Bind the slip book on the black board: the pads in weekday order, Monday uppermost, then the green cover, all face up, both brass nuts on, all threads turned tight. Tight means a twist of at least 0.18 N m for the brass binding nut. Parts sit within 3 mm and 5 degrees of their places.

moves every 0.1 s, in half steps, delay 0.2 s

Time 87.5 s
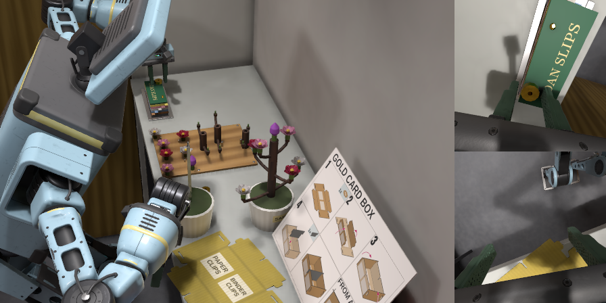C537 R458780508480598499494500600110e436738440 L440783724500600500408500460036e365711718

L500500500498436500500
hold
hold
hold
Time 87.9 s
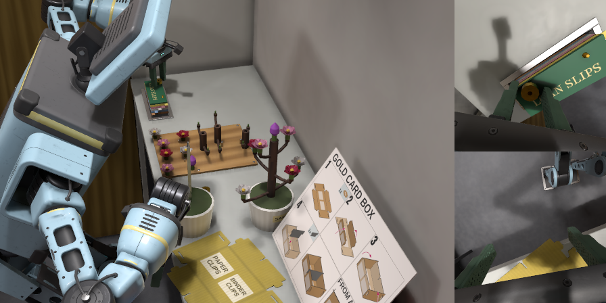C537 R458780508480598499494500600110e436738440 L440783724500600500445500417036e365710717

L500500500500500500480
hold
hold
hold
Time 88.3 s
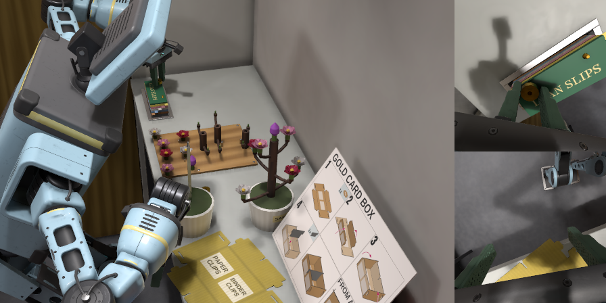C537 R458780508480598499494500600110e436738440 L440783724500600500445500417024e365710717

L500500500500524500500
L500500500500566500492e498510502
L500500500502594500500
L500500500502604500500
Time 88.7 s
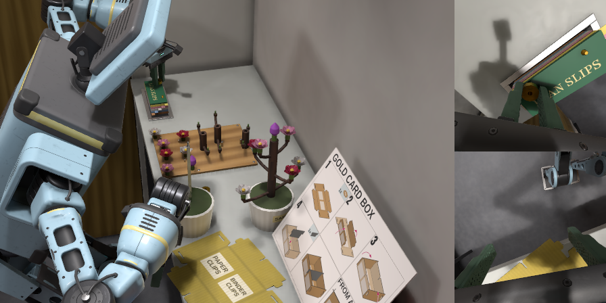C537 R458780508480598499494500600110e436738440 L440783724500600500434500425023e365710717

L500500500502606500500
L500500500502606500500e498506500
L500500500502606500500
L500500500502606500500
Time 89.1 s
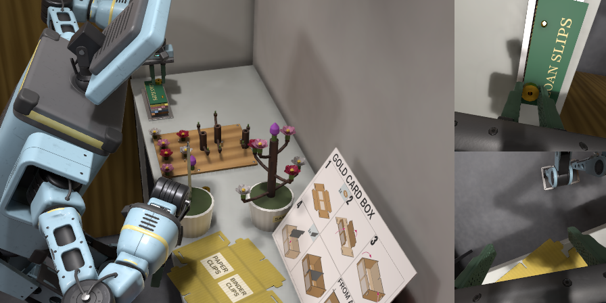C537 R458780508480598499494500600110e436738440 L440783724500600500400500491023e365710718

L500500500502606500500e498508502
L500500500502606500500
L502500500502608500500
L500500500502608500500
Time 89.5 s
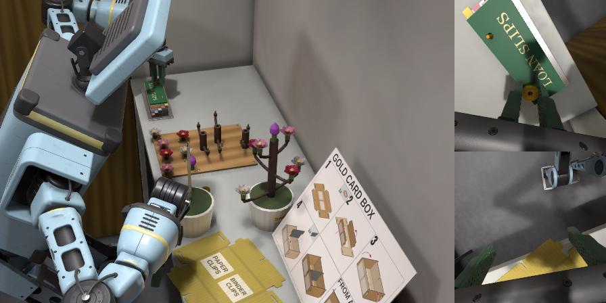C537 R458780508480598499494500600110e436738440 L440783724500600500423500564023e364712718

L500500500502606498500e496508500
L500500500502606500500
L500500500502606500500
L500500500502606500500
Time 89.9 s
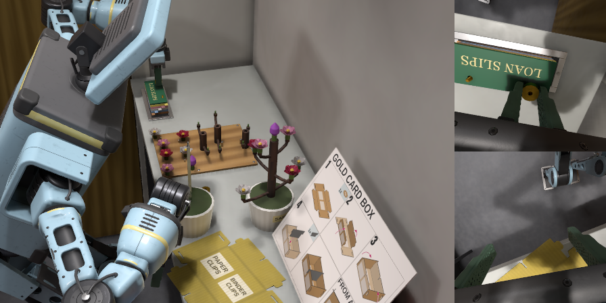C537 R458780508480598499494500600110e436738440 L440783725500600500491500600023e364713718

L500500498502606500500e498506500
L500500498502606500500
L500500498500606500500
L500500498500606498500e498506500
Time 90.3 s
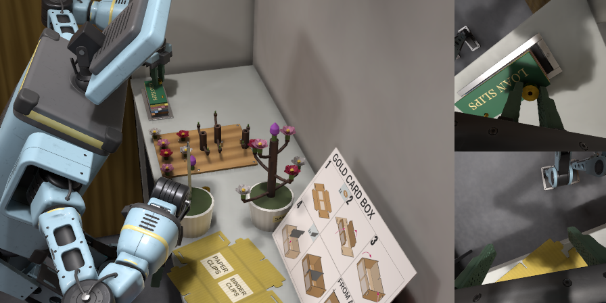C537 R458780508480598499494500600110e436738440 L440783725499600500564500577023e364713718

L500500498500606498500
L502500498500606500500
L502500498500606500500e500502500
L500500498500608500500
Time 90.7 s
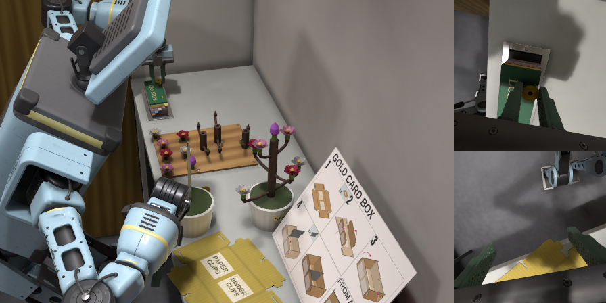C537 R458780508480598499494500600110e436738440 L440783725500600500600500509023e364714718

L500500498500608498500e496508500
L500500498500606498500
L500500498500606500500
L500500500500606500500e500504500
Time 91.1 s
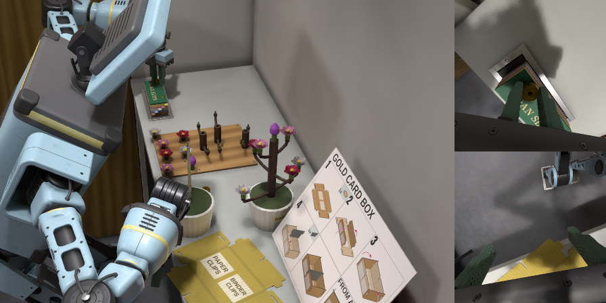C537 R458780508480598499494500600110e436738440 L440783725500600500577500436023e364715718

L500500500500582500500
L500500500500540500500
hold
hold
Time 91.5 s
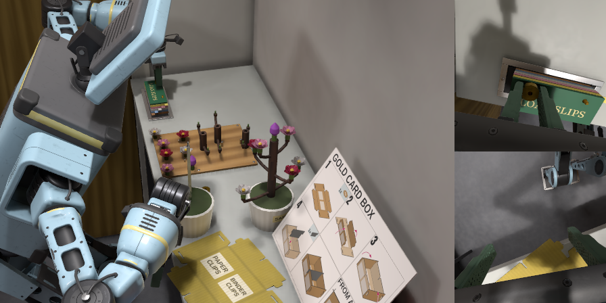C537 R458780508480598499494500600110e436738440 L440783725500600500522500402023e364715718

L500500500500500500513
hold
hold
hold
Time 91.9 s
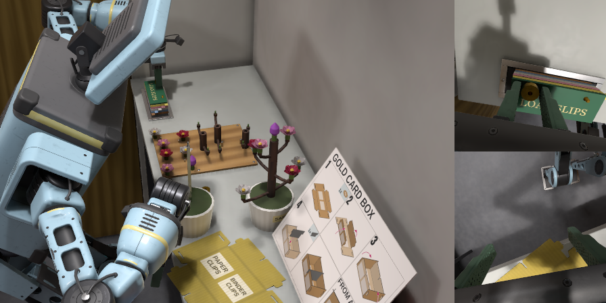C537 R458780508480598499494500600110e436738440 L440783725500600500520500402036e364715718

L500500500500492500500
L500500500500456498500
L500500500500418498500e498498498
L500500500500398500500
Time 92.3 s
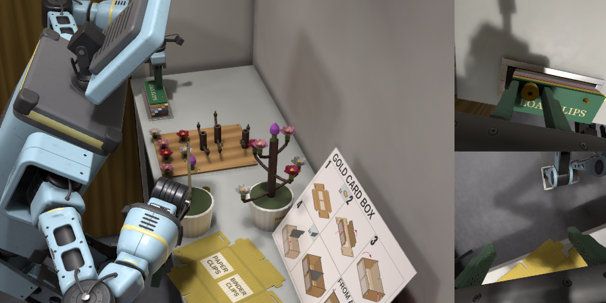C537 R458780508480598499494500600110e436738440 L440783725500600500526500403036e364715718

L500498500498394500500e502500500
L500500500498394500500
L500500500500394500500
L500500500500394500500e500500500
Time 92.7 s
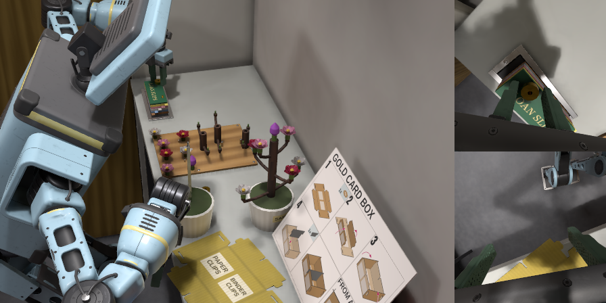C537 R458780508480598499494500600110e436738440 L440783725500600500584500446036e364715718

L500500500500394500500
L500500500500394500500
L500500500500394500500e500498500
L500500500500394500500
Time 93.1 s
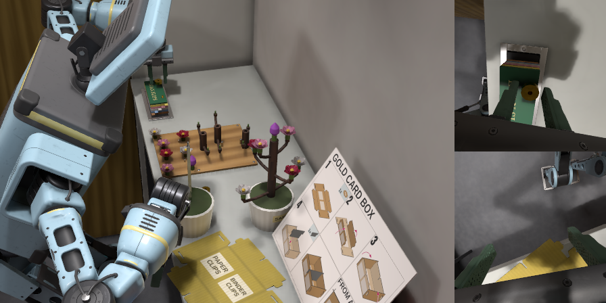C537 R458780508480598499494500600110e436738440 L440783725500600500598500521036e364714718

L500500500498394500500
L500500500498394500500e500498500
L500500500500394500500
L500500498500394500500e500500500
